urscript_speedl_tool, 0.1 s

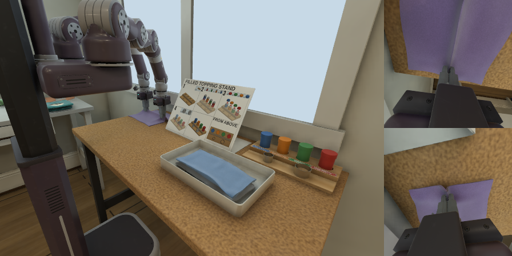R -174 357 1097, 0 100 0, -70 0 -71, 5. L -307 357 1235, 0 100 1, -70 1 -71, 5. Base. Camera 393, 1 37 93, 100 -2 0

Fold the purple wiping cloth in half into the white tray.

speedl(in_tool([0.004, 0.006, -0.134, 0.02, 0.06, 0.08]), a=5) # right
rq_move(242) # right
speedl(in_tool([0.002, 0.003, -0.134, 0.00, 0.00, 0.00]), a=5) # left
rq_move(242) # left
set_base([0.000, 0.000, 0.00])
